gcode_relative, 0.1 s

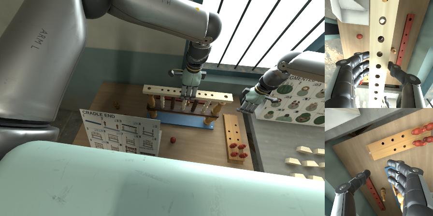R 541 -398 930, 0 0 -100, -97 26 0, 40, tips 0 -29 145, 23 28 146, 0 28 146, -23 28 146. L 501 -61 1054, -3 1 -100, 100 0 -3, 37, tips 0 27 146, 23 -27 148, 0 -27 148, -23 -28 147. Base. Head 8 60. Camera 122 6 1542, 49 7 -87, 14 -99 0

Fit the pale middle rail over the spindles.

T1 G91 G1 X0.0 Y0.0 Z0.0 A0.0 B0.0 C0.0 S39.9
T2 G91 G1 X0.0 Y-0.1 Z-2.2 A0.0 B0.0 C0.0 S22.3
